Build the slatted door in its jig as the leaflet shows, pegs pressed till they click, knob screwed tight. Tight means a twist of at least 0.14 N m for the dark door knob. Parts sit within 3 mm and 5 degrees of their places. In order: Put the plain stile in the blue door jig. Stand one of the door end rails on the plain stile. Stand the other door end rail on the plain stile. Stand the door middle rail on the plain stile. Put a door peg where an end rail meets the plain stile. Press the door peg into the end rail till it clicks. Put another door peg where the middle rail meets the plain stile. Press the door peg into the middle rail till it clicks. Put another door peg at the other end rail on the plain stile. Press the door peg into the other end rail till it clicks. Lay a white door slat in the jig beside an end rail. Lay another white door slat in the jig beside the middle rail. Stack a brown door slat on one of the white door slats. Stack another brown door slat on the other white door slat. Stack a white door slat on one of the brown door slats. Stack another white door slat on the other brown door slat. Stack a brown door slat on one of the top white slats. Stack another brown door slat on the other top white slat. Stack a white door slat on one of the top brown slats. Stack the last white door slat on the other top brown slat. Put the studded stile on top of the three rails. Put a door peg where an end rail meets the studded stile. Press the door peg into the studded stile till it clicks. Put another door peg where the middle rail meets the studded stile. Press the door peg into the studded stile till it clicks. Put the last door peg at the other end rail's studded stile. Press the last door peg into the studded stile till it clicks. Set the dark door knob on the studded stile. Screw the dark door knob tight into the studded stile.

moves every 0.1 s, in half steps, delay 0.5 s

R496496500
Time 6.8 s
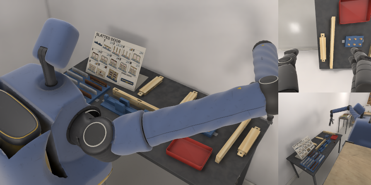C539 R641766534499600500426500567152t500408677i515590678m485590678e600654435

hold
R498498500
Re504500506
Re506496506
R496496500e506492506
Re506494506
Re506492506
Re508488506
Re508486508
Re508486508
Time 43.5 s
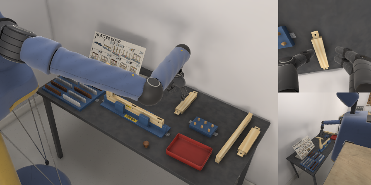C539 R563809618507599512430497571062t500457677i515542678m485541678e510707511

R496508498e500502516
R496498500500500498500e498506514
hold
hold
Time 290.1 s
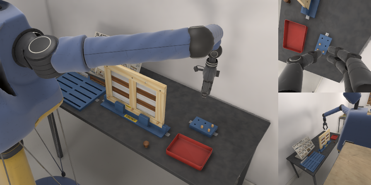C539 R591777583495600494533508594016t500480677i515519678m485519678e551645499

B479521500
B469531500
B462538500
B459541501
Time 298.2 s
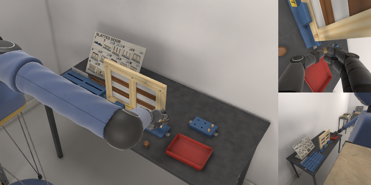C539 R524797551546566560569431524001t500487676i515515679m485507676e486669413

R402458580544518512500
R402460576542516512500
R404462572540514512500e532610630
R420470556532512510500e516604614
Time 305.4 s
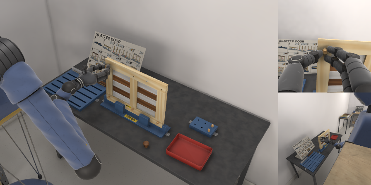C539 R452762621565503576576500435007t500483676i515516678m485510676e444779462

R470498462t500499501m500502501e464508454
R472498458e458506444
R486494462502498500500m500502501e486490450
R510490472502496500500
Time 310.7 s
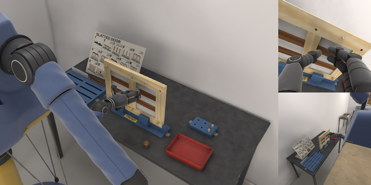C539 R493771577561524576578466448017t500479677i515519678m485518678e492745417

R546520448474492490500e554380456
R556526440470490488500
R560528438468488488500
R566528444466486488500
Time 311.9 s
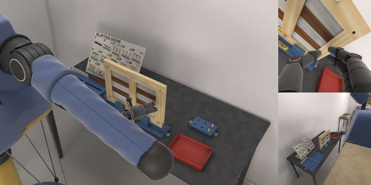C539 R519784555554547570575436484017t500479677i515519678m485518678e515686408

R598524520456470496500
R596522526458470498500
R594520530458470500500
R586516532462472502500
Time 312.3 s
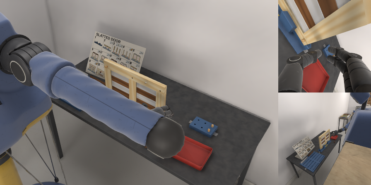C539 R538792551549561563568428517016t500480677i515519678m485518678e518671409

R574514530466474504500
R568512530468476506500
R566508530470478506500
R562508530470478506500
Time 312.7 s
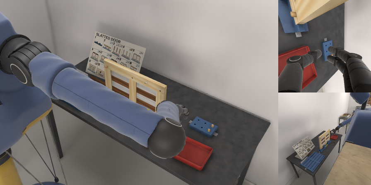C539 R559798554539576552556435551016t500480677i515519678m485518678e519678412

R560506528472478508500
R558506528472478508500
R558506526472478508500
R558508526472478510500
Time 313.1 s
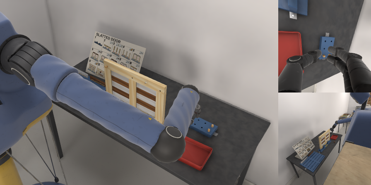C539 R578802561527589538544454577016t500480677i515519678m485518678e524702429

R558508526472478512500
R558510526474478512500
R554522524476480510500
R546540520478482510500e512484660
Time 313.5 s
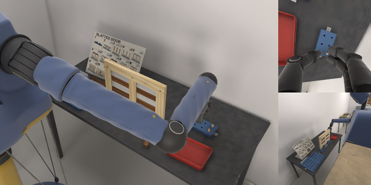C539 R591804566516596524533471590016t500480677i515519678m485518678e529711452

R532544514482486506500e508478634
R516536508e504482580
R504524500e500492534
hold
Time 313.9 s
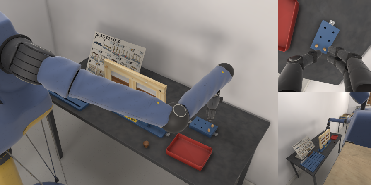C539 R604807570504599510519490598016t500480677i515519678m485518678e534712481

hold
hold
hold
hold
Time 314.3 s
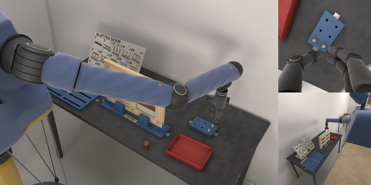C539 R610815573499600500512500599016t500480677i515519678m485518678e535708497

R494514496
R492532492498498500500
R492540492
R494534498
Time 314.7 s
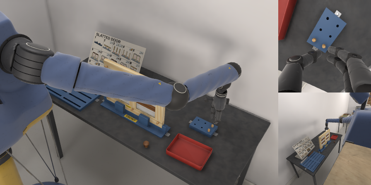C539 R610816573500600500512500599016t500480677i515519678m485518678e535708497

R496526500
R496520500t500505499i500497500m500496500
Rt500506499i500496500m500495500
R496504498t500505500
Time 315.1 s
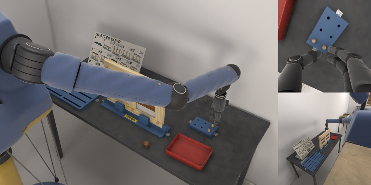C539 R609821572500600499511501599016t500480677i515519678m485518678e534710499

Rt500504500i500496500m500495500
R496504498t500504500i500501500m500496500
Rt500505500m500495500
Rt500501500m500495500
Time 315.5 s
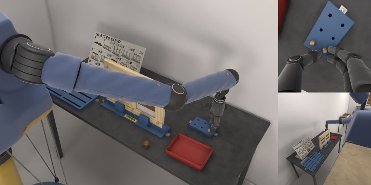C539 R609826571500600499511501599014t500481677i515518678m485517678e533712500

Rm500501500
Rt500502499i500496499m500499499
Rt500506498i500495499m500498499
Rm500497499
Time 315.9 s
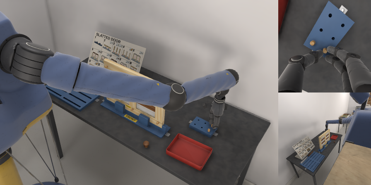C539 R609826572500600499511501599007t500485677i515516678m485512678e533712500

hold
hold
R496494500
R496486500
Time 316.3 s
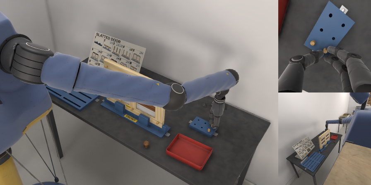C539 R609827571500600499511501599005t500486676i515517678m485509677e533712501

R496478500
R496468498i500494498m500499499
R494450498
R492438498502502498500e512468480
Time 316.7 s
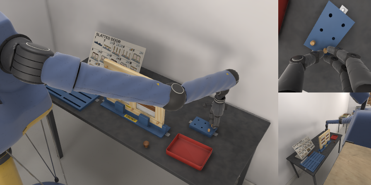C539 R609827571500600499511501599002t500487676i515516677m485507677e533712500

R476440494508508494500e514472438
R460450486514514492500
R448458480518516490500
R440464478522518488500
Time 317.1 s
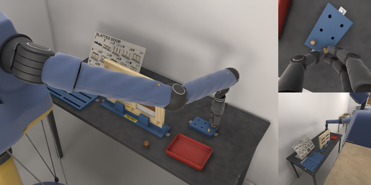C539 R609823571500600499511501599001t500488676i515516678m485507676e534710497

R428474474526522488500
R420482472530524488500
R416482470532526490500
R412482468534528490500
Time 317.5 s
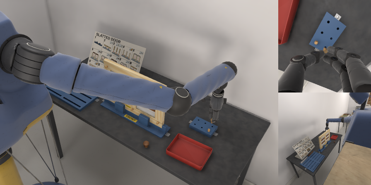C539 R605813570504600503516496599000t500488676i515516678m485506676e536706483

R410484468534528492500
R402484464536528494500
R394478460540530496500
R386472456542532498500
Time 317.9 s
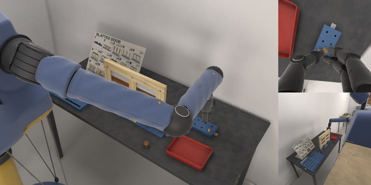C539 R590807565517596520531475592000t500488676i515516678m485506676e531702447

R382468456544534500500
R382466462544534504500
R386468470546532506500
R394468478546532508500
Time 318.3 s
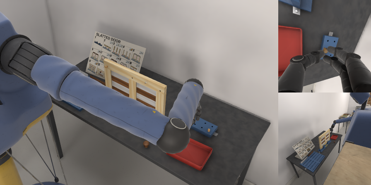C539 R574804559528590535545456578000t500488676i515516678m485506676e526693428

R412472486542528508500
R428476496536522508500
R438480504534520508500
R440480508534520508500
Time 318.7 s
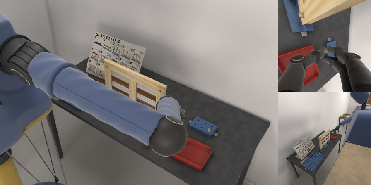C539 R548796551540576552562436545000t500488676i515516678m485506676e519670410

R430476516540522508500
R414470528550524512500
R406466536556526516500
R408462542558524516500
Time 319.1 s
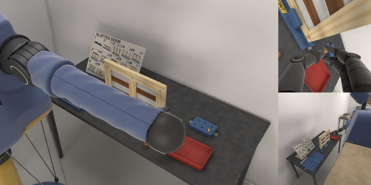C539 R531791549546563563572433515000t500488676i515516678m485506676e518669409

R410462544556522516500
R410460546554518516500
R410456548554516516500e446656528
R412454552554512516500t500503499i500493497e438650534
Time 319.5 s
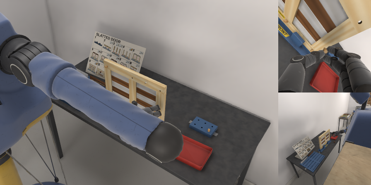C539 R516784554551548572579440484000t500488676i515516678m485506676e516688410

R414450562554510516500e432646540
R424452568550506516500e426636542
R452460570540504512500e430610534
R480476566526502508500e442578520
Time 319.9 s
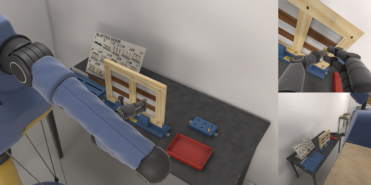C539 R500777562556529578581461457000t500488676i515516678m485506676e509713412

R504486550514500504500e472538514
R512496532e498510512
Re510494504
R502498504
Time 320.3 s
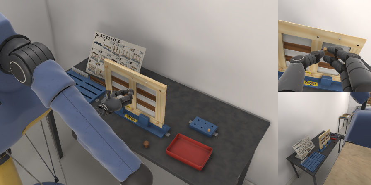C539 R484766574559508580581490442000t500488676i515516678m485506676e496743420

hold
hold
R496496508500506498500e480522506
R498496514500510498500e458544514
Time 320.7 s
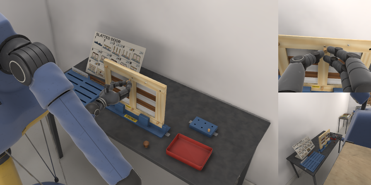C539 R483763584560501580580501440000t500488676i515516678m485506676e488755425

R496496512500508500500
R496496504500504500500
R498498498
hold
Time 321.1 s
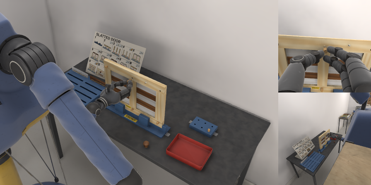C539 R483763585559500581581501441000t500488676i515516678m485506676e488755425

hold
hold
R498498504
R502498508
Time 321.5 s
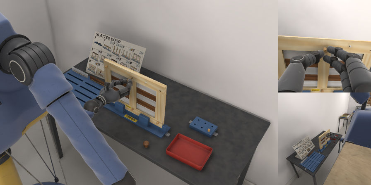C539 R483762587563500577577500437000t500488676i515516678m485506676e482762428

R504498510
R506498510
R504498508
R504496508
